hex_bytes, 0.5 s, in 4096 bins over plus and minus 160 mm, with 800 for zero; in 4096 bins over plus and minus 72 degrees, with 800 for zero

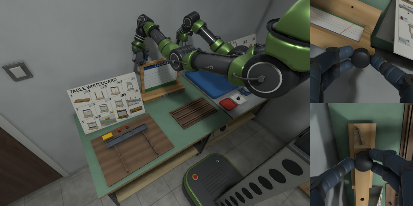R 192 561 1025, 4 100 -7, 52 -9 -85, 21, tips 0 -18 146, 12 20 147, -12 20 147. L -86 561 886, 7 100 6, -74 9 -66, 23, tips 0 21 145, 12 -20 146, -12 -19 146. Base. Camera 874, 1 73 68, 100 -1 0

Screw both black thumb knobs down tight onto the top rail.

81480A8048087ADBD2F8A8008A97B780079E7D08007907CD7F37FD801802859BA5F6E8007AE7E88008467EB8008467EB800800800
